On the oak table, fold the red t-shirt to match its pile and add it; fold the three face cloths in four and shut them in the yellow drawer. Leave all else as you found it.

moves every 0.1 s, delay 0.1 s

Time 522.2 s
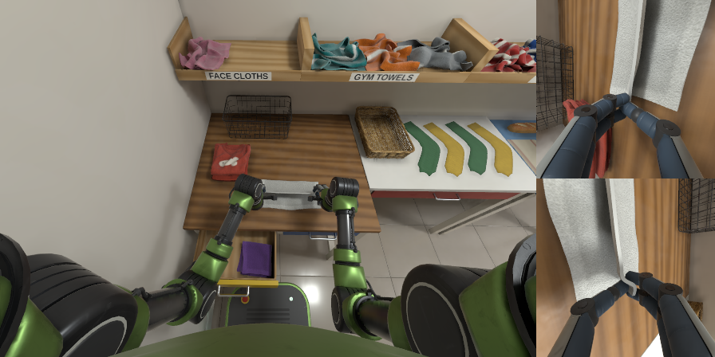C557 R558697361486573567502432573000t500497645i512508647m488507647e558653252 L495697363516573567499568426000t500502645i512497647m488496647e452652261 E500557

R499518482 L499518482
R500515486 L499515487
R500511490 L499512490500501500500
R500506494 L500506494
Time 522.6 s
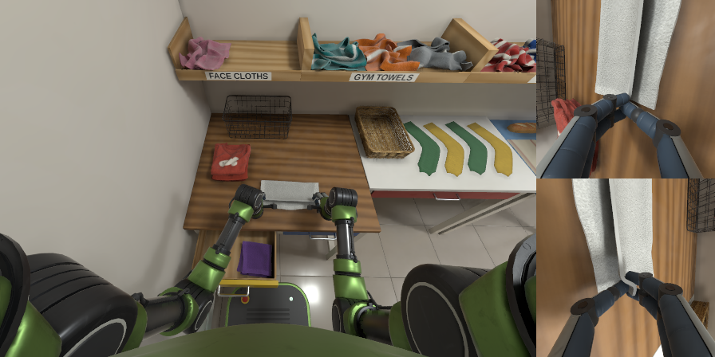C557 R558703356486573567502432573000t500497645i512508647m488507647e557653246 L495703357516573567499568426000t500502645i512497647m488496647e450652255 E500557

hold
hold
hold
R500503498 L500503495
R500507497 L500507491
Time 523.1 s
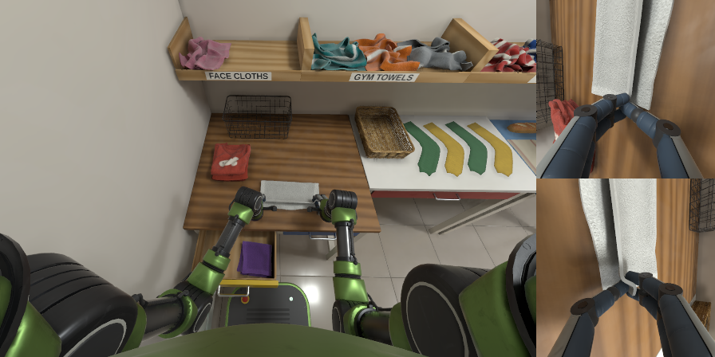C557 R558704355486573567502432573000t500497645i512508647m488507647e557653244 L495704356517573567498568426000t500502645i512497647m488496647e450653254 E500557

hold
R500503498 L499503495
hold
hold
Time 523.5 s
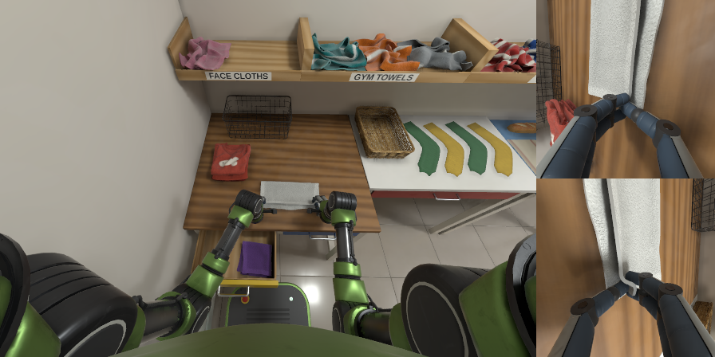C557 R558706354486573567502432573000t500497645i512508647m488507647e557653244 L495706354517573567498568427000t500502645i512497647m488496647e449653252 E500557

hold
R500497499t500529480i500475486m500475486 L500497499i500525485m500523486
R500495499t500519487i500483490m500483490 L500495498t500482488i500516490m500515491
R500494498t500499497i500498497m500499497 L500494497t500501497i500498497m500499497
R500494497t500485500i500509499m500510499 L500494497t500516501i500486500m500487500
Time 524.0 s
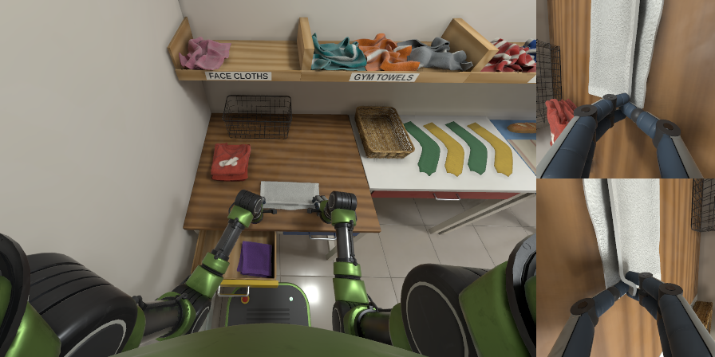C557 R558706354486573567502432573000t500497645i512508647m488507647e557653244 L495705354517573567498568426000t500502645i512497647m488495647e449653252 E500557

Rt500482501i500512500m500513500 Lt500519501i500484500m500485500
R500497498t500482502i500512501m500514501 Lt500519502i500483501m500485501
Rt500491501i500507501m500508501 Lt500509501i500492501m500493501
Rt500498500i500502500m500502500 Lt500502500i500498500
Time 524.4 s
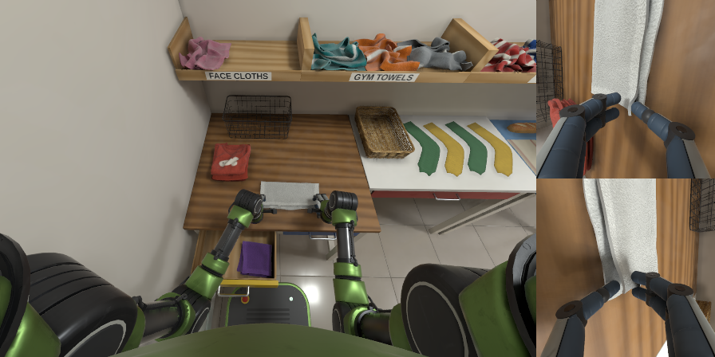C557 R558704354486573567502432573019t500481645i512518646m488517646e557653243 L495704353517573567498568426019t500519645i512483646m488483646e449653252 E500557

Ri500499500m500499500 Lt500498500m500501500
R499499498t500502500 L500499498
R499499494 L499499494
R499499488 L499499488
R500498482 L499498482
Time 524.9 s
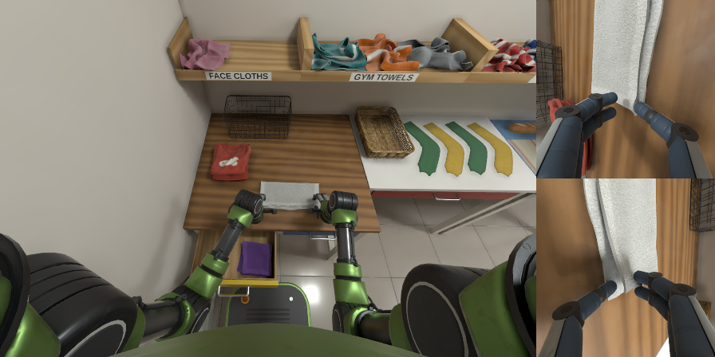C557 R558704353486573567502432574023t500479645i512519646m488519646e557653242 L495704353517573566498568426023t500520645i512481646m488480647e448653251 E500557

R500495478 L500495479
R502488479 L500488478
R505482483 L501481480
R509476488501501501500 L502476485500498499500
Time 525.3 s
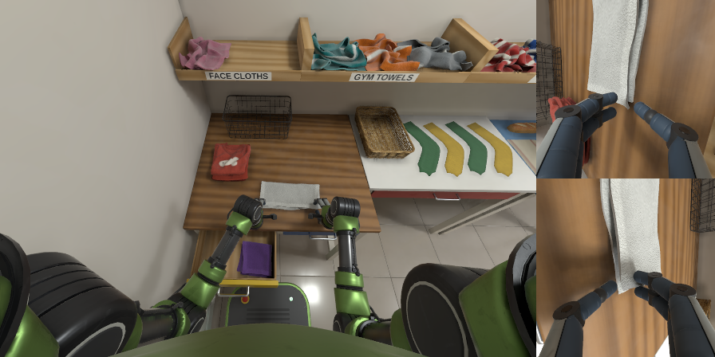C557 R558703347486573567502432574022t500480645i512519647m488519646e556652236 L495702346517573567498568426022t500520645i512481646m488481647e446653246 E500557

R512474492500503502500 L504475490500497498500
R512476496499506505500 L506477494498493495500
R512479500498510509500 L507480495497489492500
R511481503498512511500 L510482497496487490500
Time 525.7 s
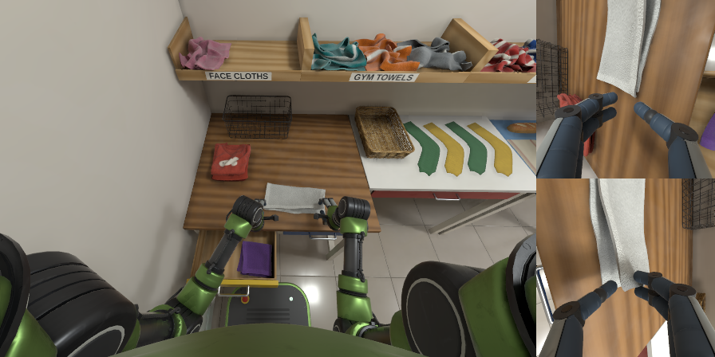C557 R561694344487572568506432573022t500480645i512519647m488519646e555652234 L496694342516573567502567426022t500520645i512481646m488481647e444653244 E500557

R512482505498513512500 L511484498496486490500
R511484507498513512500 L514485499496486489500
R511485510497513512500 L515487498495486489500
R510487513497513512500 L517488498495486489500
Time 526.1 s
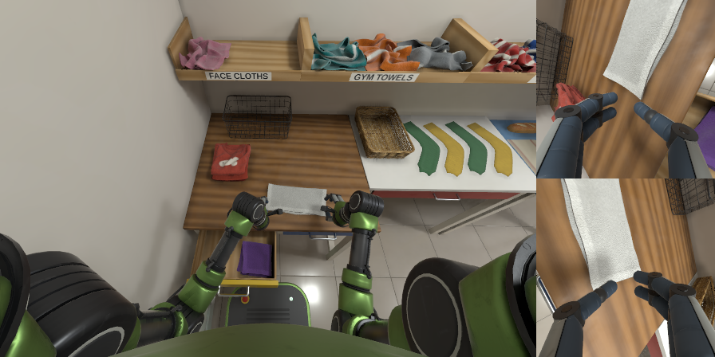C557 R566688345487572568526437573022t500480645i512519647m488519646e555652238 L500689342514574565523562425022t500520645i512481646m488481647e445653245 E500557

R510489516498513512500 L518490498496486490500
R510491517498512511500 L519492499496486490500
R509493518498511510500 L518494499496488491500
R507496516498509508500 L515496499497490493500
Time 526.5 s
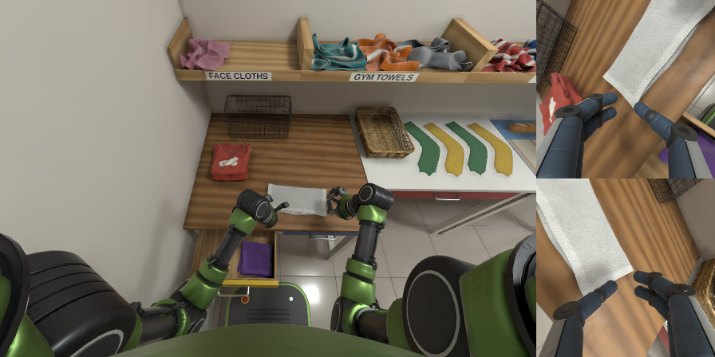C557 R569684351487572568546444569022t500480645i512519647m488519646e556653245 L506685341512576564543554427022t500520645i512481646m488481647e447653248 E500557

R505497513499506506500 L512498499498493494500
R502499507500503504500
hold
hold
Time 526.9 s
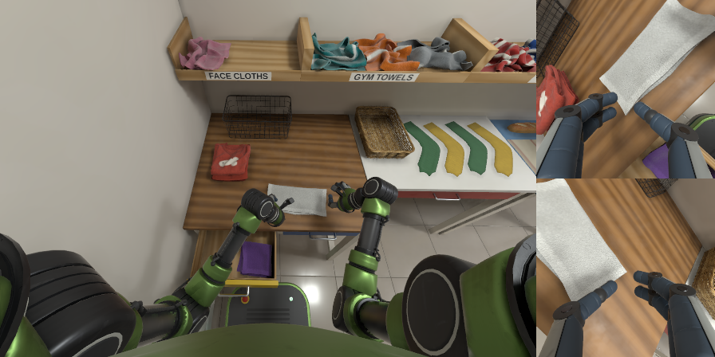C557 R571683356487573568557450565022t500480645i512519647m488519646e558653251 L511684341511578562554548431022t500520645i512481646m488481647e447653249 E500557

R500499499
L500500499
R500499500500501500500t500495500i500505500m500505500 Lt500505500i500496500m500496500
R500499501499502501500t500491500i500509500m500509500 L503499499499498499500t500509500i500491500m500491500
R500498503497504502500 L506499499499496499500m500492500
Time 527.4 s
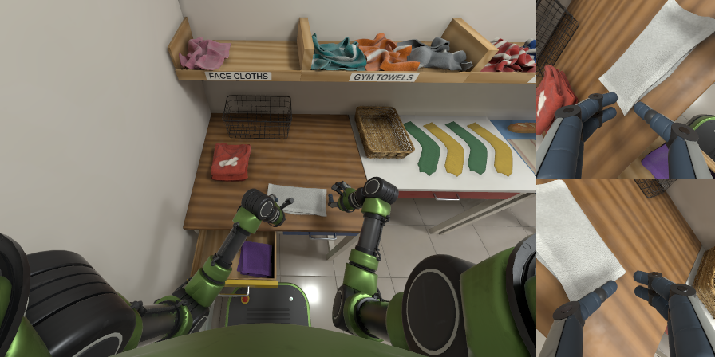C557 R572683356486572568557450565023t500479645i512520647m488520646e558653251 L511684341512577562554547431023t500521645i512480646m488480646e448653249 E500557

R500498505495507504500 L510498500498494498500i500494500
R501497507493510505500 L513498501497493497500
R501497509492513507500 L517498501496491496500
R501497510491514508500 L519498501495490495500
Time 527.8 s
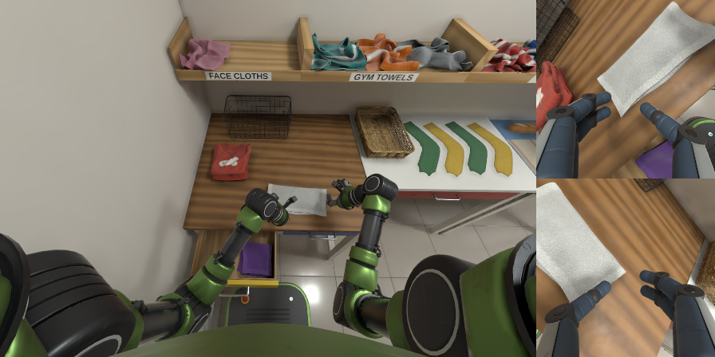C557 R572683358488575565564456563040t500471645i512528647m488528646e560653254 L514684341509579561560545433039t500529645i512472647m488473647e449653251 E500557

R501497510490514508500 L520498501495489495500
R501497510490514508500 L520498501495489495500
R501497510490515508500 L520498500495489495500
R500498509490515509500 L520499501496489495500
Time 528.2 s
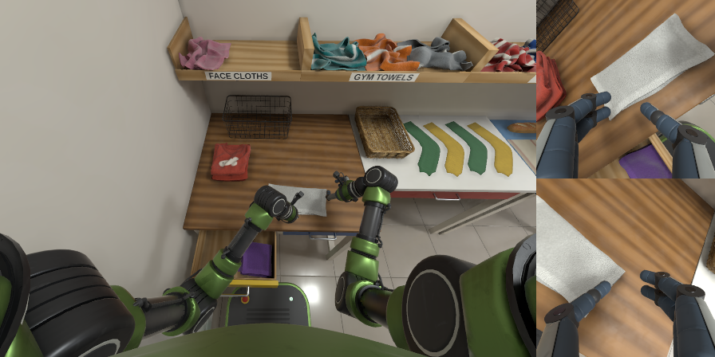C557 R572682361491582557578470555040t500471645i512528647m488528646e562652260 L521684342506582557570537439040t500529645i512472647m488472647e453652255 E500557

R500498509490515509500 L521499501496489495500
R500498508491514508500 L521499501495489495500
R500498508491514508500 L521498501495489495500
R500498507490515508500 L521498502495489495500
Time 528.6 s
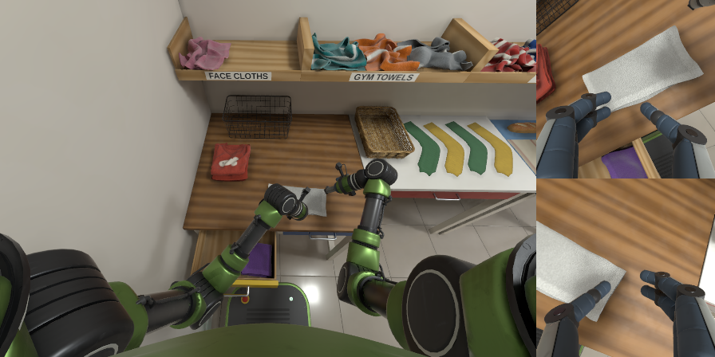C557 R573682364492587548589485542040t500471645i512528647m488528646e564651266 L528684342503585553580529448040t500529645i512472647m488472647e457652259 E500557

R499498507489515507500 L521499502495489496500
R499499507489514506500 L522499502495490497500
R498500507488513504500 L523500501495492499500
R498501507486513503500 L525501502494493501500
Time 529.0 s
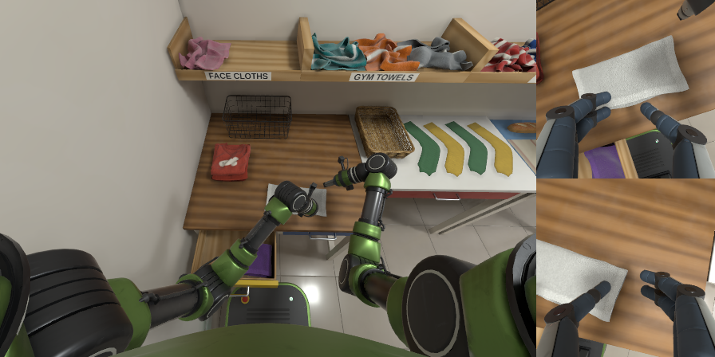C558 R568686363492592538596497528040t500471645i512528647m488528646e561654267 L531688339500588548588522458040t500529645i512472647m488472647e458655258 E500557

R497503507485512502500 L527502502494494502500
R497504507485512502500 L528504502493494502500
R496506506485512502500 L529505502494494502500
R496507506486513502500 L529506502494494502500
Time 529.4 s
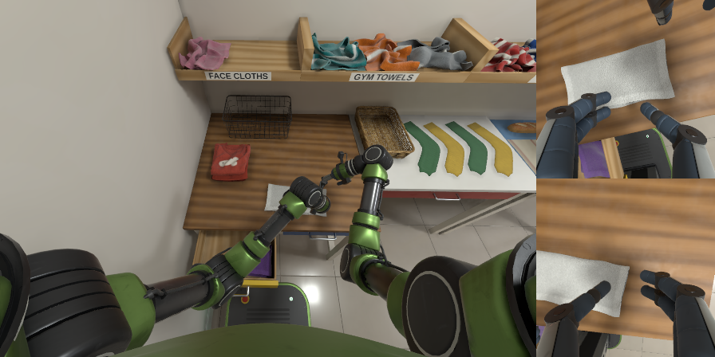C558 R567688365493597522599504513040t500471645i512528647m488528646e563651274 L540689339495591541591521464040t500529645i512472647m488472647e466652264 E500557

R495509505486513502500 L528507502494494501500
R495511505485512502500 L526509502493494501500
R495512505485512502500 L523510503493494501500
R495514505485512502500 L521511504493493502500
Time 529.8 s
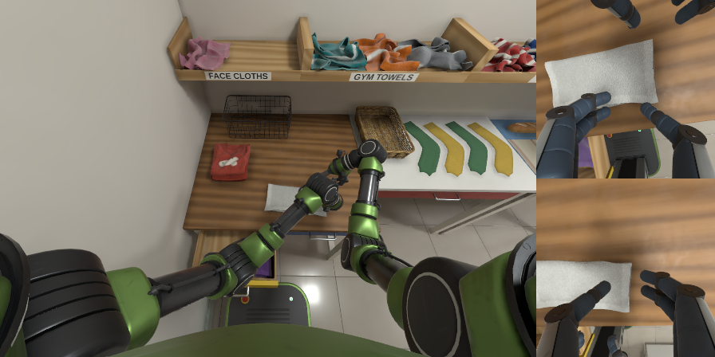C558 R566691367493600505600508496040t500471645i512528647m488528646e564649281 L551692340490594533593521470040t500529645i512472647m488472647e475647271 E500557

R495515503485512502500 L517512503494493502500
R495517502486512501500 L513514503494494502500
R495519501488510501500 L508517503495496501500
R495521500492507501500 L504520503496497500500
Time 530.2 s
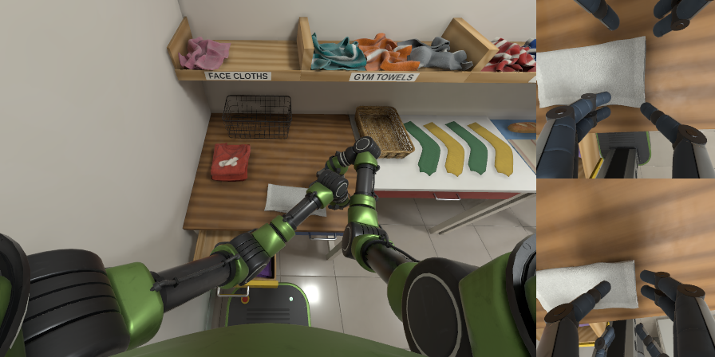C558 R564697368490599488598508480040t500471645i512528647m488528646e565645288 L557697341484596524595521476040t500529645i512472647m488472647e483641276 E500557

R495527499496504501500 L501527503498498500500
R496533497498502500500 L499533503
R496532496 L499532502
R497525497 L499525502
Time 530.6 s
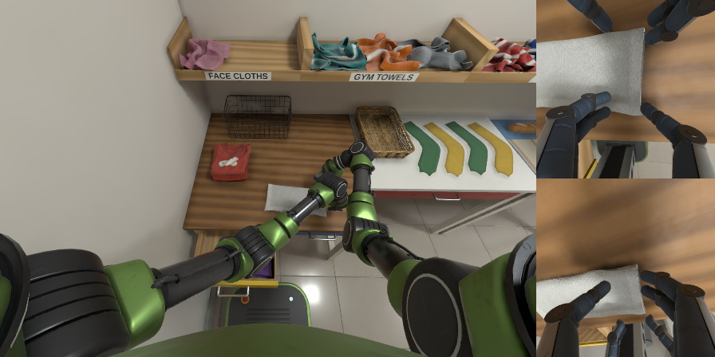C558 R563707368488597480596507473040t500471645i512528647m488528646e565643291 L558706343483597519595521478040t500529645i512472647m488472647e486638279 E500557

R498515498 L499514501
hold
hold
hold
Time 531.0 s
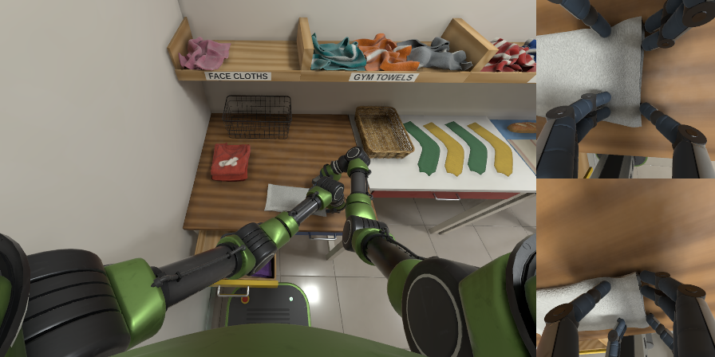C558 R562713368488597480596506472040t500471645i512527646m488528646e565643292 L559712344484597520595521478039t500528645i512472647m488472647e487636281 E500557

R498502499500500501500t500504500i500497501m500496500 L497503500500500501500t500497501i500504500m500504500
R497502499500500502500t500505500 L496503500500500502500i500505500m500505500
R496502499500500503500m500496500 L494503501500499503500t500497501
R495503500500500504500t500505500m500496500 L493503501500499505500t500496500i500505500m500505500
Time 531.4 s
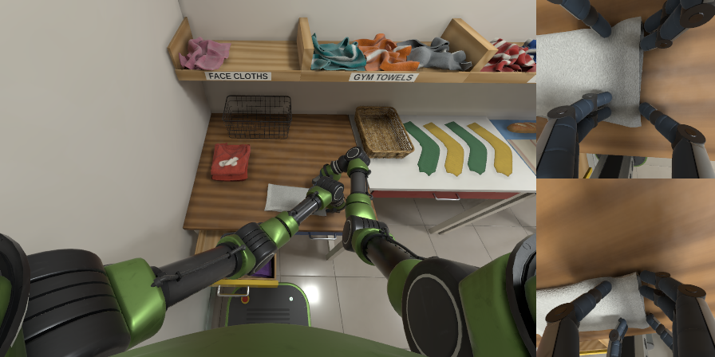C558 R562713368488597481596506472037t500473645i512528646m488526646e565643292 L559712344484597520595520478035t500526645i512474647m488474647e487636282 E500557

R494503500500501505500t500505500i500496500m500496500 L493503501500499505500t500496500i500505500m500505500
R494503499500501506500t500505500m500496500 L493503500500499506500t500496500i500505500m500505500
R494503499500501506500t500505500i500500501m500496500 L494503500500499506500t500496501i500505500m500505500
R495503499500500506500t500505500i500501501m500496500 L494503500500499507500t500497501i500505500m500505500
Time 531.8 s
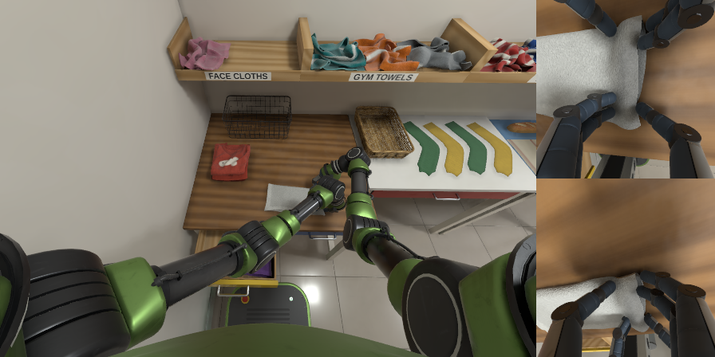C557 R559711371484597481595510471029t500479645i512527646m488522646e564641294 L556711347479596519595525479025t500522645i512480647m488480647e487634285 E500557

R494503499499501507500t500505500m500496500 L494503500500499507500t500497501i500505500m500505500
R495504498499501508500t500505500i500501501m500496500 L494503500500499507500t500496501i500505500m500505500
R494504498500501508500t500505500i500501501m500496500 L494503500500499507500t500496501i500505500m500505500
R495505498500501508500t500505500i500501501m500496500 L494503500500499507500t500496501i500505500m500505500
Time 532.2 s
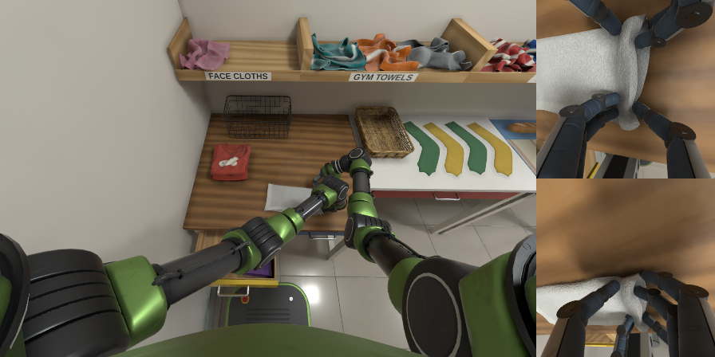C557 R558711371478596481594516470023t500484645i512531646m488517646e565640295 L554711347472594519593531480014t500516645i512485647m488485647e490631286 E500557

Rt500505500i500501501m500495500 Lt500496500i500505500m500506500
Rt500505500i500501501m500495500 Lt500495500i500505500m500506499
R495506497t500505500m500495500 Lt500495500i500506500m500507499
Rt500505500i500502502m500495500 Lt500501500i500506499m500508499
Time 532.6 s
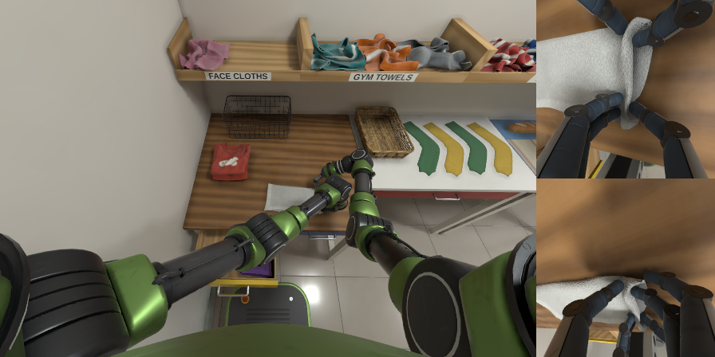C557 R558710372473594482593521468016t500490646i512533645m488513647e565640296 L554711347467592519591537481007t500512645i512489647m488487648e492628288 E500557

Rt500505500m500495500 Lt500501500i500507499m500505499
Rt500506500m500494500 Li500508499m500503499
Rt500506499i500501502m500493499 Lm500502498
Rm500491498 Li500505499
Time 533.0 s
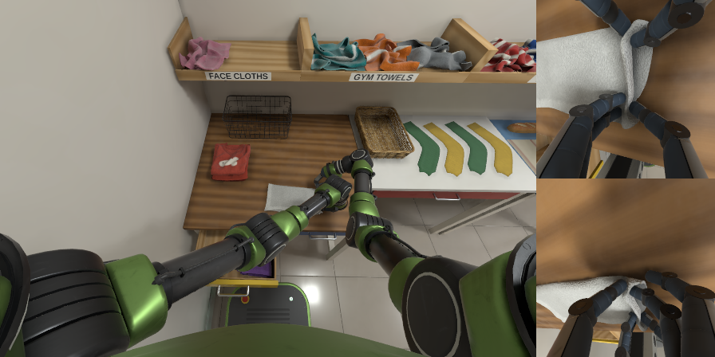C557 R558710371473595482593521469012t500494647i512534644m488511648e566640296 L554711347467592519591537481005t500513646i512492648m488489648e492628288 E500557

Rt500514493i500492501m500487494 Lt500489495i500511494m500513494
R496505497t500524485i500482498m500478489 L497502498t500478488i500520489m500522490
R496503497t500532478i500475496m500471484 L497499498500500499500t500470481i500526484m500528485
R496498498500499501500 L497495498501501498500t500471482m500526486
R496490499501499499500m500469484 L496490498501501496500t500472483i500525486
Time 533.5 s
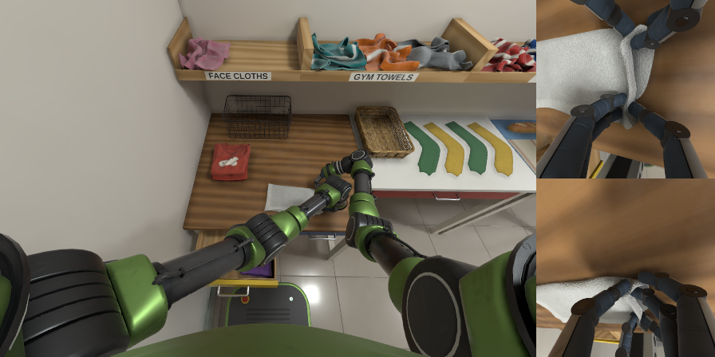C558 R559713369472594481593521469000t500499644i512521643m488512648e567642293 L555713345467592519591537481001t500511644i512494647m488491647e494630285 E500557

R496484498502499496500t500527481i500492498m500468484 L495485498501502494500
R494481498502500495500t500525483i500496499m500469485 L493481498501502493500t500474485i500523487m500524488
R493480499502500494500i500497500m500468485 L492480498502503492500t500480490i500518491m500519491
R492481500502500495500t500526481i500497499m500466483 L491482499502502492500t500485494i500513494m500515494
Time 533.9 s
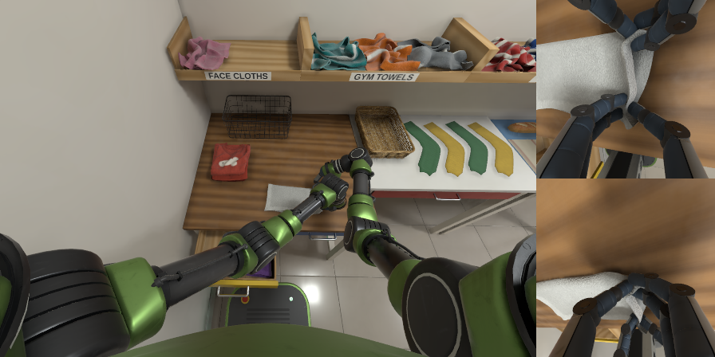C558 R557709368475595483594519470000t500501644i512511641m488513648e565643290 L554709345473594521593531480000t500510644i512495647m488492647e488636281 E500557

R491484500501499495500 L491484499501502493500t500486494m500514494
R491487500501500496500i500496499 L491487500501502495500t500483492i500516493m500517493
R493490500501500497500t500524484i500499500m500468485 L493490499501502496500t500487494i500512494m500513494
Rt500519488i500503501m500472488 L495494499
